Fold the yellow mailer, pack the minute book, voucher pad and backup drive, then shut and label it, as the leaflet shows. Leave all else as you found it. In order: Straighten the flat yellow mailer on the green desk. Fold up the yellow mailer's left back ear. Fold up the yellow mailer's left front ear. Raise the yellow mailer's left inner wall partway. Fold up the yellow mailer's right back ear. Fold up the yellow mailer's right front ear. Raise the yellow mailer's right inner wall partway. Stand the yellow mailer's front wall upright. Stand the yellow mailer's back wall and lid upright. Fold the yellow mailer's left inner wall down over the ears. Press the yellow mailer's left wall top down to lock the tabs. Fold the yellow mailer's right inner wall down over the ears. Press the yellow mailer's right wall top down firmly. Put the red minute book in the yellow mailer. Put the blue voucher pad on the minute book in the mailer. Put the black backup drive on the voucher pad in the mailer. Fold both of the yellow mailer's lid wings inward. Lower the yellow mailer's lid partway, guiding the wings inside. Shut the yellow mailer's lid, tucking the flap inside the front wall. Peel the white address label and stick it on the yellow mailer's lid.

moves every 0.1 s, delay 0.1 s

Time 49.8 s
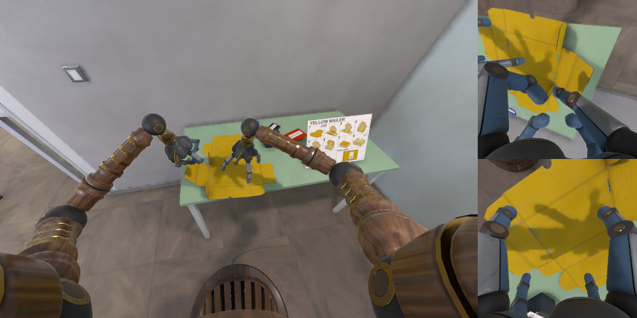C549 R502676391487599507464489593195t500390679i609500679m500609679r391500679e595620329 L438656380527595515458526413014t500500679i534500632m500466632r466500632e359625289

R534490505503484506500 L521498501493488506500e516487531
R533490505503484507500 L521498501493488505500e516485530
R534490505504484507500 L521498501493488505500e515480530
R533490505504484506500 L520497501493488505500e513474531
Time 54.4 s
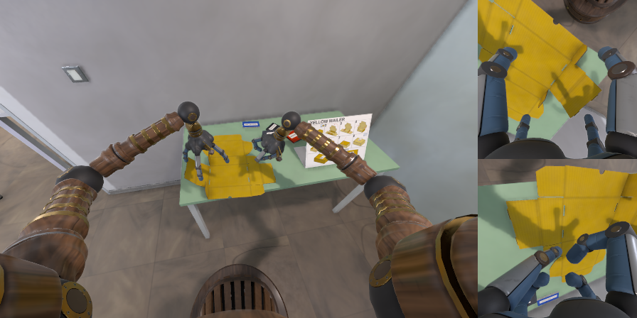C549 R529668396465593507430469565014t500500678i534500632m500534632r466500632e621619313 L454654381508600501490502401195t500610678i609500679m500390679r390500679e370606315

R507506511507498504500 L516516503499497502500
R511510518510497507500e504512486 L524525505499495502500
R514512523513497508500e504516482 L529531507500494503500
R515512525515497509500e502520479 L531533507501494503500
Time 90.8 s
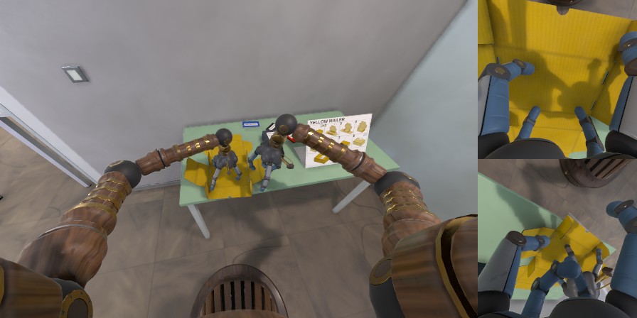C549 R524660369476597499403476507049t500465679i621500668m500535679r526500613e625613313 L478692388499600500446499416190t500638662i572500679m500429679r429500679e394613326

R490516489i506500498 L499496503487500497500t500506496
R487521487500499499500i506500498 L498495503484500497500t500506495e522492512
R486523485501498498500i505500498 L498494504483500496500e525491513
R487523485i505500498 L499495504484499496500t500502498
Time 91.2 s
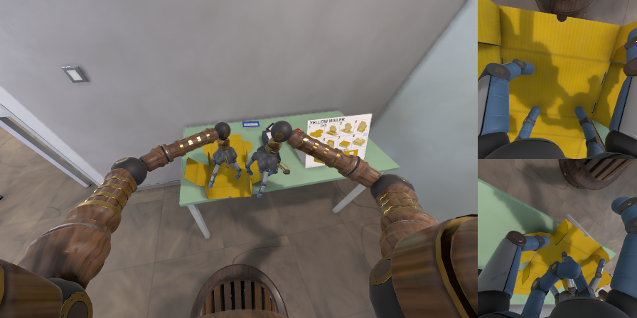C549 R520667365477597498403477506050t500465679i629500666m500535679r526500613e623617312 L478691388503598482445486417195t500647656i572500679m500429679r428500679e400611329

R489522487500499499500i505500498 L499498502486499497500
R492521491i505500498 L499501501491500498500t500499501
R496520495i505500497 L499506500496500499500t500497502
R498518497i505500497 L499510499498500500500
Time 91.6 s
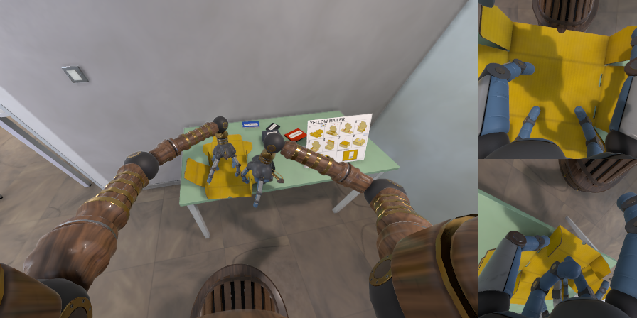C549 R516677360479598498402479504050t500465679i635500663m500535679r526500613e620622311 L478690389508592462445472421195t500649654i572500679m500429679r428500679e410609333

R499517498 L499511499
R499515499 L499510498t500497501
R499512500e498502500 L499512497t500497501m498497501
R499507500 L499512497t500497501m498497501
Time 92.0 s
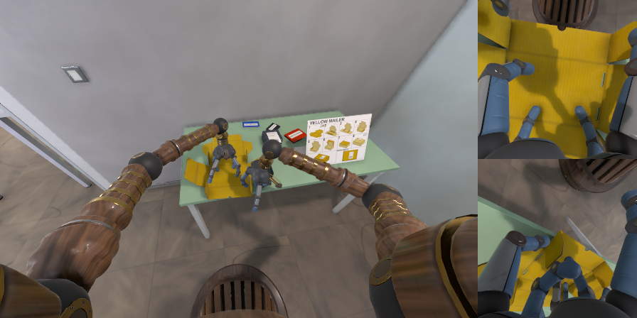C549 R515685360479598498402479504050t500465679i639500661m500535679r526500613e619626309 L478692390508592461445472422194t500645657i572500679m502431678r430502678e412610334

R500502500 Lt500498501
hold
hold
hold
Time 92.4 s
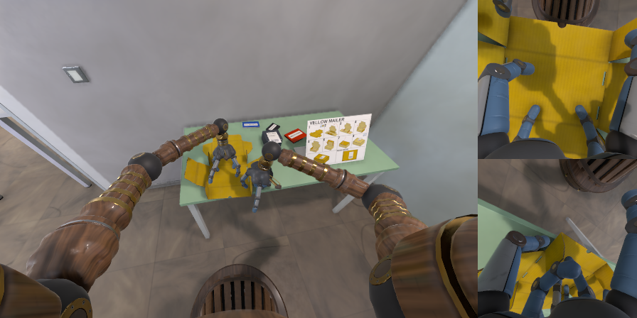C549 R515687360479598498402479504050t500465679i639500661m500535679r526500613e619626309 L477693391508593463445473421189t500641658i572500679m504433677r432504677e412611334

hold
hold
R499499500
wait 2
Rt500510500m500493501
Rt500512500
Rt500513499m500486494
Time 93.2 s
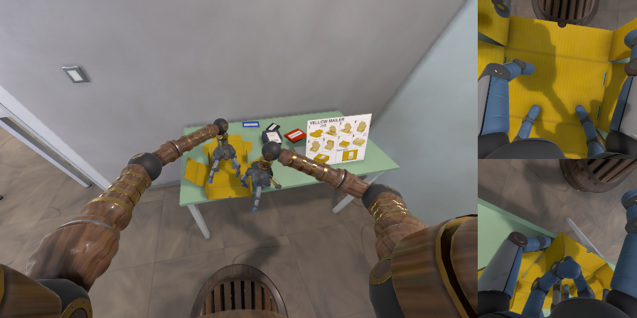C549 R515687360479598498402479504042t500471679i639500661m500532680r526500613e619626309 L477693391508593463445473421188t500641658i572500679m504433677r432504677e412611334

Rt500514498m500485493
Rt500515496m500485492
Rt500516494m500488495
Rt500517492m500489495
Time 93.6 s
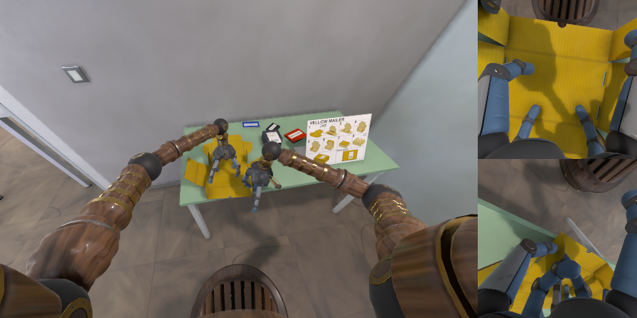C549 R515687360479598498402479504006t500489676i639500661m500515672r526500613e619626309 L477693391508593463445473421188t500641658i572500679m504433677r432504677e412611334

Rt500517491m500489495
Rt500519489m500488493
Rt500522484
hold
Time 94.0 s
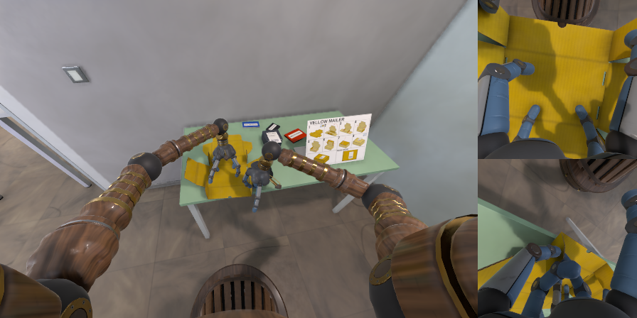C549 R515687360479598498402479504000t500497674i639500661m500515673r526500613e619626309 L477693391508593463445473421188t500641658i572500679m504433677r432504677e412611334

Rt500519485m500485491
Rt500518485
R499499500m500484490
R499497503
R499494508
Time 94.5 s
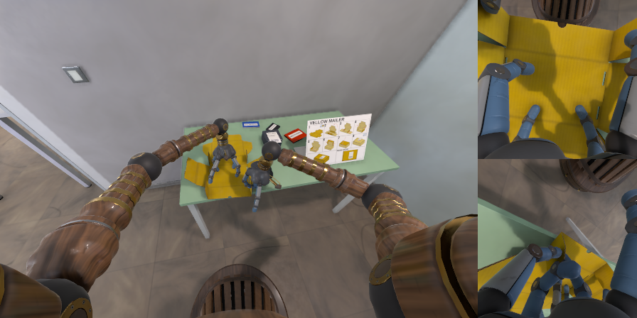C549 R515687360479598498402479504000t500499674i639500661m500516673r526500613e619626309 L477693391508593463445473421188t500641658i572500679m504433677r432504677e412611334

R498492514
R497491520
R497492523
R497494525501500500500
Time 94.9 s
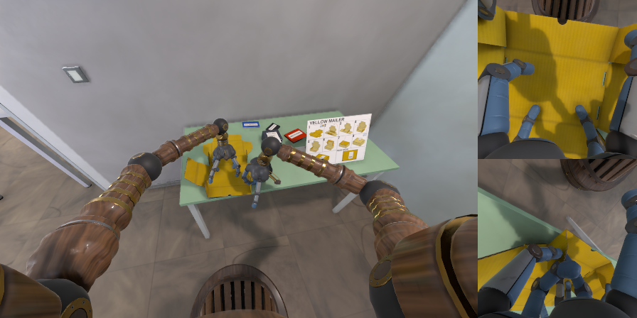C549 R515684366479598498402479504000t500500672i639500661m502517674r526500613e617624313 L477693391508593463445473421189t500641658i572500679m504433677r432504677e412611334

R498498526
R498502526
R498505525
R497509524e489496511
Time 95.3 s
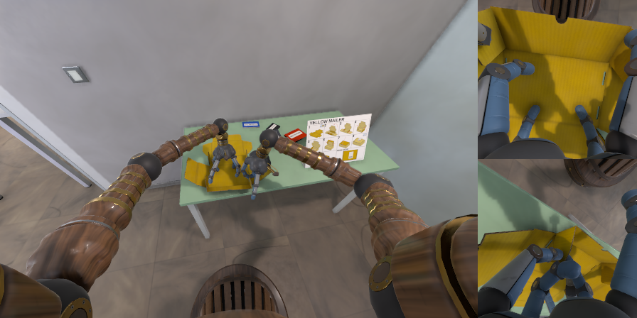C549 R514683376479598498402479503000t500503670i639500661m504518675r526500613e613621318 L478693391508593463445473421189t500641658i572500679m504433677r432504677e412611334

R498513522
R498515519
R499513514
R499510509
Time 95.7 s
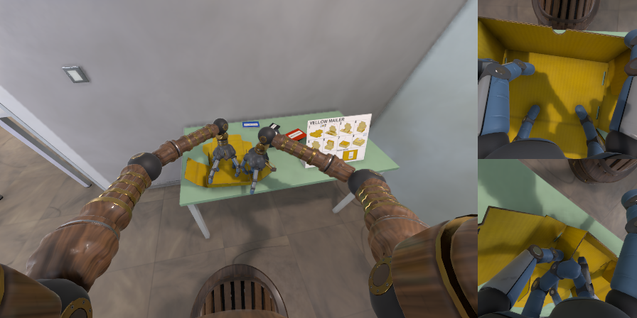C549 R513688386479598498402479503000t500505669i639500661m505519675r526500613e609620322 L477693391508593463445473421189t500641658i570500679m504433677r433504677e412611334

R499506505
R499503502
hold
hold
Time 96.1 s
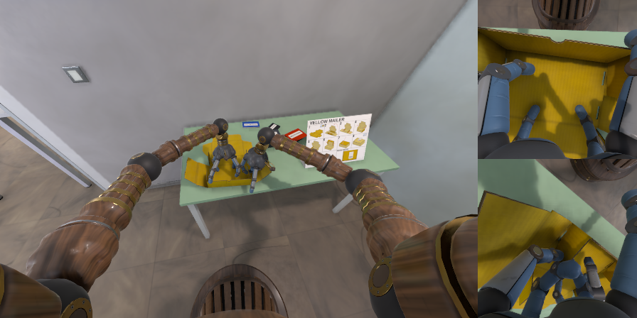C549 R513690388478598498402479503000t500505669i639500661m506519675r526500613e608621322 L478693391508593463445473421189t500641658i571500679m504432677r432504677e411611334

L500510494499500500500
L500512493502500501500
L500513492505500502500
L500514491508500502500e487507493
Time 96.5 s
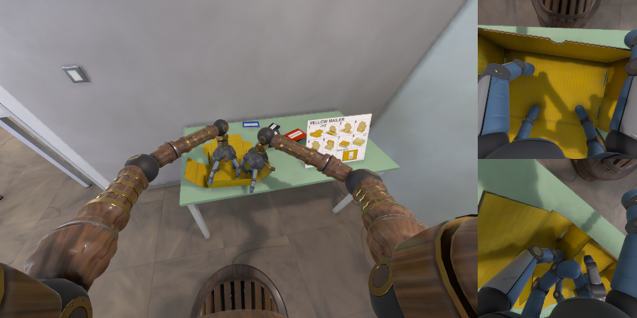C549 R513690388478598498402479503000t500505669i639500661m506519675r526500613e608621322 L478694391507595469445477419189t500641658i572500679m504433677r432504677e409611333

L500516491510501503500e485506492
L500516492511501503500
L500517493511500503500
L499516494509500503500
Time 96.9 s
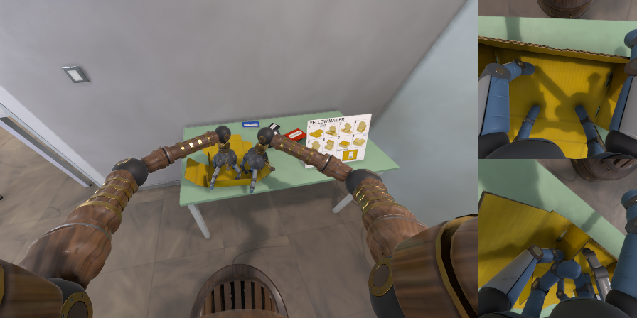C549 R513690388479598498402479503000t500505669i639500661m506519675r526500613e608621322 L478696390502599490446493416190t500642658i572500679m503432677r432504677e400613329

L499515495506500502500
L499513497503500501500t500499501
L499513498t500498501
Lt500497502
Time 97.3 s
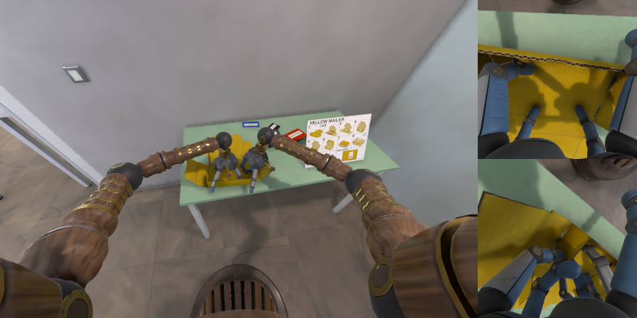C549 R513690389479598498402479503000t500505669i639500661m506519675r526500613e608621323 L478697389500600501446501416192t500642658i572500678m501430678r431503678e395615326

hold
hold
Rt500485506m500507500
Rt500487504
Rt500487504m500507500
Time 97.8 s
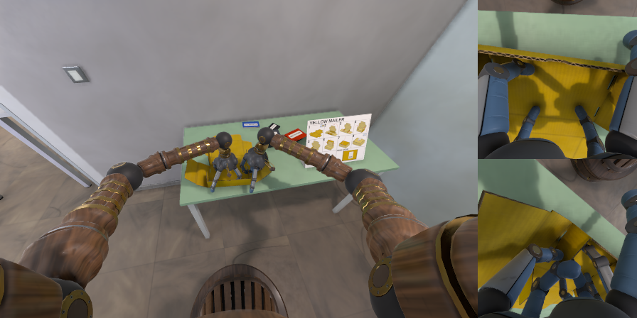C549 R513690389479598499402479503002t500499671i639500661m505521674r526500613e608621323 L478697389500600501446501416190t500640659i572500678m501430678r431503677e395615326

Rt500487503m498507499
Rt500487502m497511502
Rt500487502m496509504
Rt500486502m497505504
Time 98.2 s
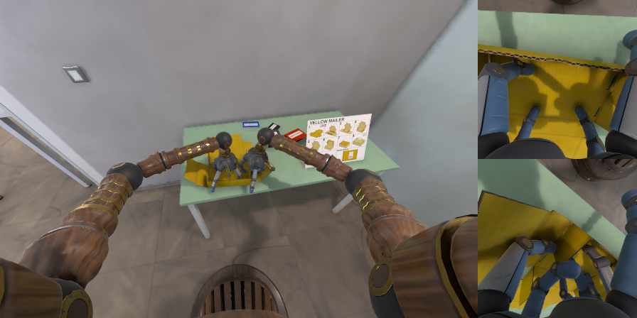C549 R513690389479598499402479503030t500482675i639500661m503532675r526500613e608621323 L478697389500600501446501416190t500640659i572500678m501430678r431502677e395615326

Rt500488502
Rm499500501
hold
hold
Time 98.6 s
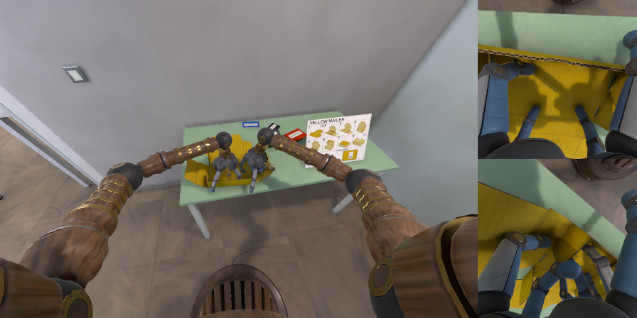C549 R513690389479598499402479503047t500468677i639500661m501535678r526500613e608621323 L478697389500600501446501416190t500640659i572500678m501430678r431502677e395615326

Rt500499501
Rt500498501
R500501500t500498502
hold
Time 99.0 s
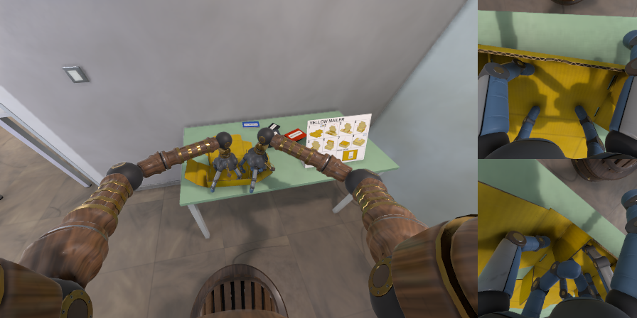C549 R513690389479598499402479503049t500467678i639500661m501535679r526500613e608621323 L478697389500600501446501416190t500640659i572500678m501430678r431502677e395615326

Rt500498501
Rt500497501
hold
Rt500497501
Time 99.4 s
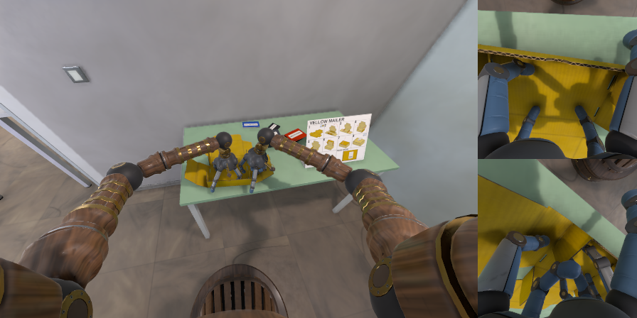C549 R513691389479598499402479503051t500465679i639500661m501535679r526500613e608621323 L478697389500600501446501416190t500640659i572500678m501430678r431502677e395615326

hold
Rt500499500
Rt500501500
R499499500t500503499
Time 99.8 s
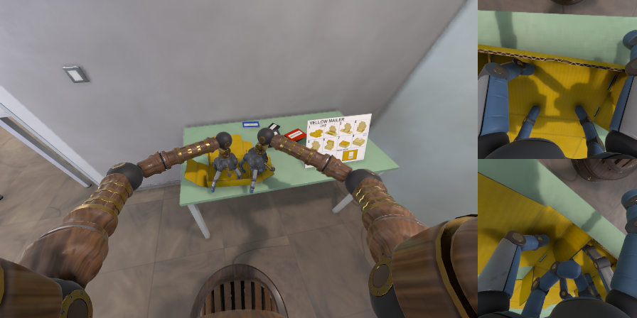C549 R513691389479598499402479503052t500464679i639500661m501535679r526500613e608621323 L478697389500600501446501416190t500640659i572500678m501430678r431502677e395615326

R500491500499500499500t500502499
R501482501t500501500
R502470504497500498500
R502463509496500497500e493474520
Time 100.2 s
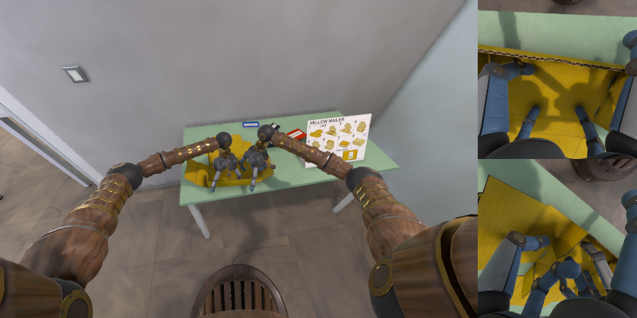C549 R514685389480598498402480504050t500466679i639500661m501535679r526500613e608619324 L478697389500600501446501416190t500640659i572500678m501430678r431502677e395615326

R500468520495500496500e484471525
R497480531495501495500e473474528
R493491541495502495500e461477530
R492498548495503496500e453478529
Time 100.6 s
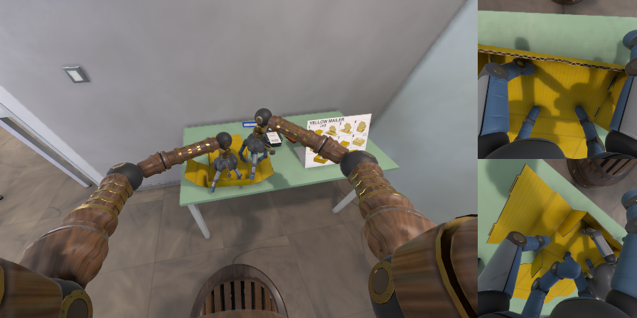C549 R514674399486599491401487506050t500466679i639500661m501535679r526500613e601608334 L478697389500600501446501416190t500640659i571500678m501430678r431502677e395615326

R493501546495503496500
R494502541496503496500
R495507534498502496500
R496514526499502497500
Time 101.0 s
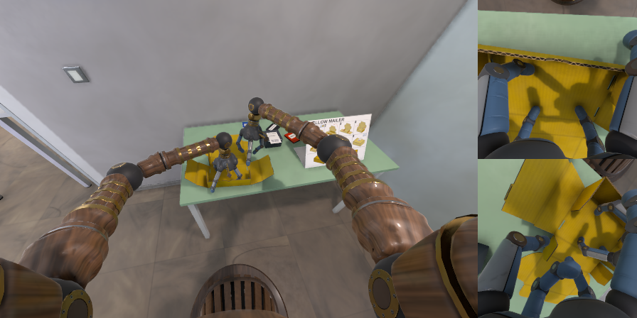C549 R511674418491598482401493511050t500466679i639500661m501535679r526500613e581599344 L478698389500600501446501416190t500640659i571500678m501430678r431502677e395615326

R498520517
R500524510
R501523505
R501517502
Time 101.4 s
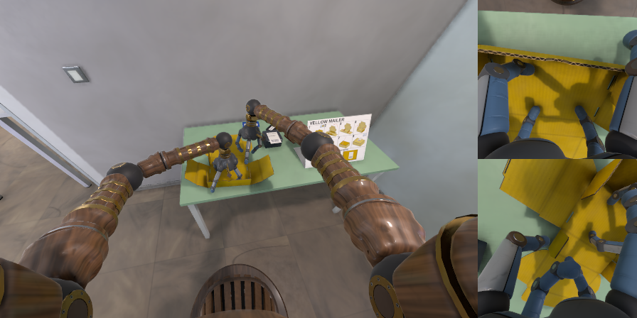C549 R510683425492598481401494513050t500466679i639500661m501535679r526500613e566599347 L478697388500600501446501416190t500640659i572500678m501430678r431502677e395615326

R500509501
hold
R501501500
hold
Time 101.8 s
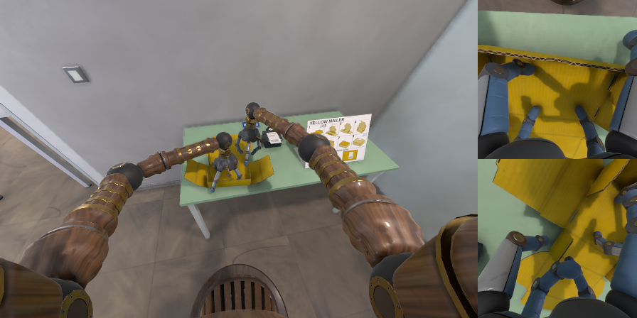C549 R510686425492598482401495512050t500466679i639500661m501535679r526500613e564600347 L478698388500600501446501416190t500640659i572500678m501430678r431502677e395615326

hold
R500500499
Rt500510502m499493501
Rt500513500m499491500
Rt500513499m500486495
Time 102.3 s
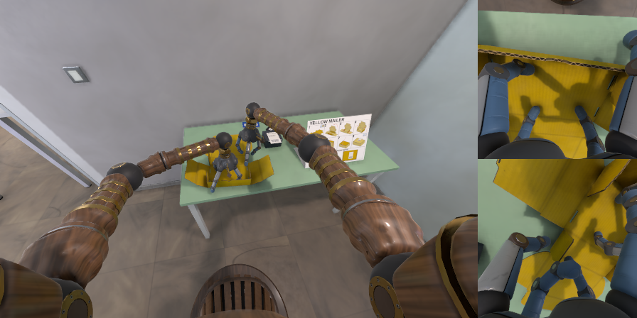C549 R510686425492598482401495513042t500471681i639500661m500532680r526500613e564600347 L478698388500600501446501416190t500640659i572500678m501430678r431502677e395615326

Rt500518495m500485493
Rt500518494m500485492
Rt500518492m500488494
Rt500517491m500489495
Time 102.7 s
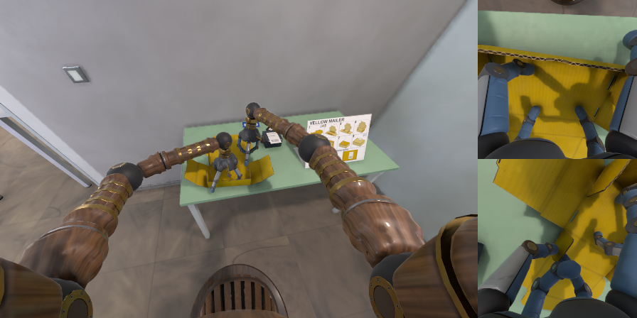C549 R510686425492598482401495513002t500493675i639500661m500515672r526500613e564600347 L478698388500600501446501416190t500640659i572500678m501430678r431502677e395615326

Rt500519488m500489495
Rt500522484
Rt500520485m500487493
Rt500518485
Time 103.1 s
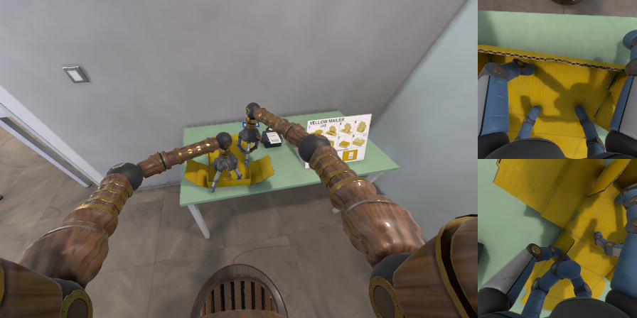C549 R510686425492598482401495512000t500499673i639500661m500516673r526500613e564600347 L478698389500600501446501416190t500640659i572500678m501430678r431502677e395615326

Rt500517486m499485491
hold
R500499499
R500497496
R501495491
R501492484e519500498
